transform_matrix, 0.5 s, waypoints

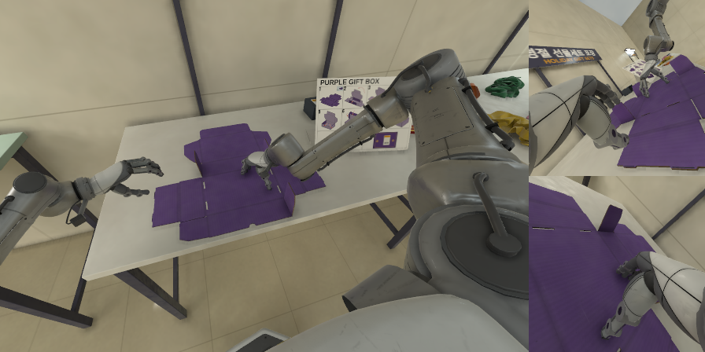R 613 -254 816, 4 0 -100, 94 33 4, 104, tips 8 -13 132, 25 113 135, 6 114 136, -11 113 132. L 686 77 894, 15 -65 -75, -16 73 -67, 64, tips 12 -11 134, 25 -91 135, 7 -91 135, -11 -92 131. Base. Head -27 46. Camera 122 -36 1387, 62 -32 -72, -46 -89 0
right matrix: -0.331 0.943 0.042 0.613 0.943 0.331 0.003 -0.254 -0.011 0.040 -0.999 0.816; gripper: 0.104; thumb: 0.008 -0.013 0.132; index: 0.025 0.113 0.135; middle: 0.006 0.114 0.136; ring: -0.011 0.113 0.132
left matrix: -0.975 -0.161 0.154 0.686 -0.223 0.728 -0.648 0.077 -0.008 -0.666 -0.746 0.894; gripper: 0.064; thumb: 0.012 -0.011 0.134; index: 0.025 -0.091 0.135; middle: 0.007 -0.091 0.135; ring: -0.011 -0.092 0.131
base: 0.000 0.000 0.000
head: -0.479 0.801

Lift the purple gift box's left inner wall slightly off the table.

right matrix: -0.334 0.942 0.021 0.611 0.943 0.333 0.009 -0.255 0.001 0.023 -1.000 0.800; gripper: 0.094; thumb: 0.010 -0.006 0.133; index: 0.025 0.112 0.135; middle: 0.008 0.109 0.137
left matrix: -0.977 -0.158 0.140 0.675 -0.211 0.729 -0.651 0.095 0.000 -0.666 -0.746 0.886; thumb: 0.012 -0.010 0.134; index: 0.025 -0.092 0.135
head: -0.477 0.800
